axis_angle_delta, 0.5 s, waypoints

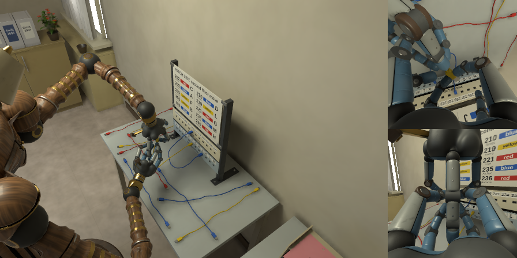R 614 200 1027, 67 68 31, 66 -34 -67, 29, tips 0 -25 178, 25 0 178, 0 23 177, -25 0 178. L 649 234 1029, 22 22 -95, -71 71 0, 9, tips 0 15 161, 117 0 177, 0 -14 161, -115 0 177. Base. Camera 358 -826 2049, 33 68 -65, 91 -42 2

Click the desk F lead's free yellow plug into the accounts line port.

right position: 1.3 1.3 0.0; rotation: -0.57 0.82 -0.07 0.2; gripper: 2.3; thumb: 0.0 0.4 0.1; index: -0.3 0.0 0.1; middle: 0.0 -0.3 0.1; ring: 0.3 0.0 0.1
left position: 0.0 0.0 0.0; rotation: -0.39 0.92 -0.02 0.1; gripper: 0.0; thumb: 0.0 -0.7 -0.5; index: 0.0 0.0 0.0; middle: 0.0 1.2 -0.8
base: 0.0 0.0 0.0
